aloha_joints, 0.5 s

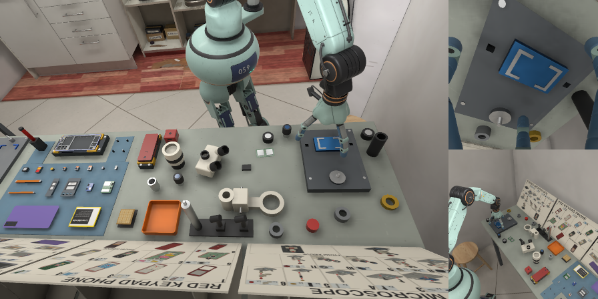R joints 11 47 84 4 43 -60, 568 -103 888, 2 2 -100, 69 72 3, 142, tips 0 -80 147, 69 40 147, -69 40 147. Torso joints 311. Base. Camera 810 -607 1514, -53 31 -79, 63 76 -13
[0.187, 0.814, 1.472, 0.065, 0.751, -1.043, 1.00, 0.000, -0.080, 0.147, 0.069, 0.040, 0.147, -0.069, 0.040, 0.147, 0.311, 0.000, 0.000, 0.000]

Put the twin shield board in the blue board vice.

[0.188, 0.806, 1.474, 0.064, 0.758, -1.048, 0.87, 0.000, -0.069, 0.147, 0.059, 0.034, 0.147, -0.060, 0.034, 0.147, 0.311, 0.000, 0.000, 0.000]
